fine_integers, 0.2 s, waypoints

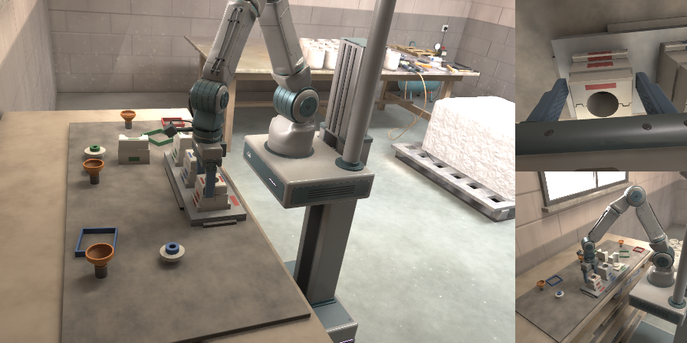R 415 237 93, 0 0 -100, -4 -100 0, 80. Base. Camera 698 1131 614, -38 -81 -45, -92 38 10
41500,23703,9263,-31396,618,29,8012,0,0,0

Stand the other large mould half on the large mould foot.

41462,23651,11243,-31427,623,13,8012,1,0,-11
